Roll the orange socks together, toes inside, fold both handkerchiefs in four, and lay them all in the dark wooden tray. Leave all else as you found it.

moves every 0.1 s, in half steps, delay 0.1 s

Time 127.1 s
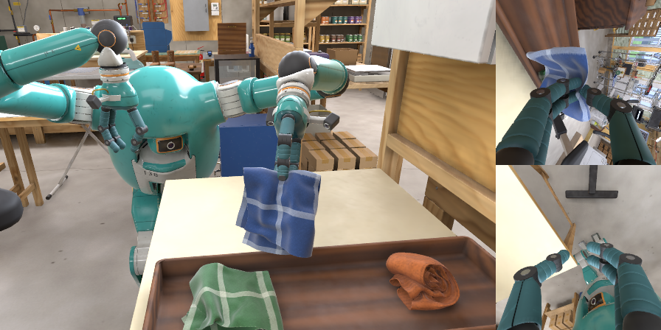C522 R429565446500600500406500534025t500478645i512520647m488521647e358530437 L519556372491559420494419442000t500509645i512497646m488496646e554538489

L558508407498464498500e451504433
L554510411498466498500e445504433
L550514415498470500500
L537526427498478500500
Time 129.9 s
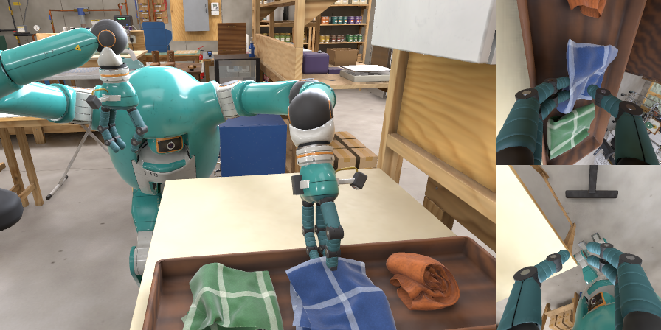C522 R429565446500600500406500534025t500478645i512520647m488521647e358530436 L530585366508587451513450414030t500524646i512477647m488477647e537544468

hold
L500498502
L500492504
L500476510
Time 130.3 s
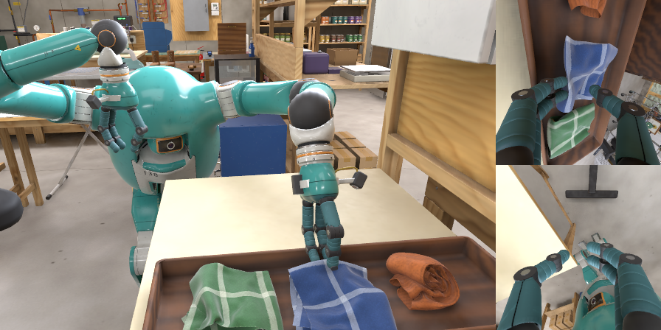C522 R429565446500600500406500534025t500478645i512520647m488521647e358530436 L530584366508587451513450414032t500525646i512476646m488476647e537544469

L498458520502500502500
L495444530502502500500
L493440536504508496500
L487444540504522488500
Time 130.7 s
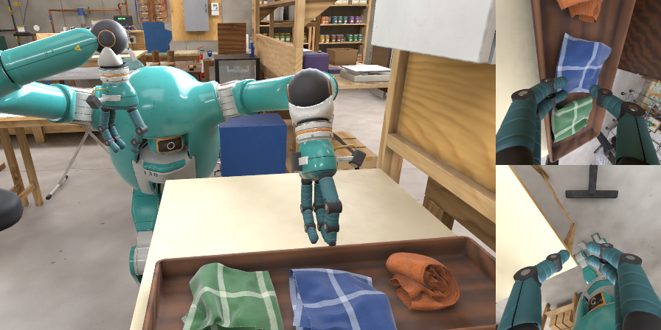C522 R429565446500600500406500534025t500478645i512520647m488521647e358530436 L530573372507587452510451413032t500525646i512476646m488476647e540538472

L479458540502538478500
L475468542503550472500
L473474542505554470500e519478530
L471474541503556468500
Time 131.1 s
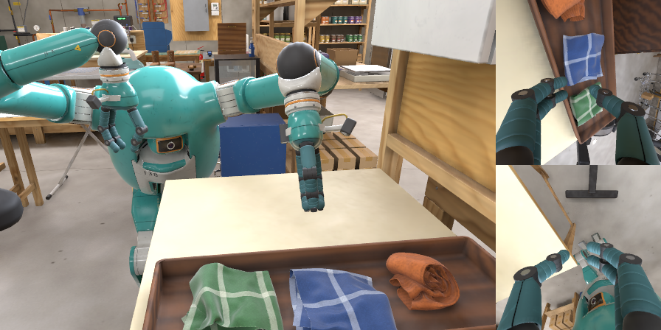C522 R429565446500600500406500534025t500478645i512520647m488521647e358530436 L524565382508587450466456417032t500525646i512476646m488476647e544534478

L471476541503558468500
L471476541505558468500
L471476541505558468500
L471476541503556470500
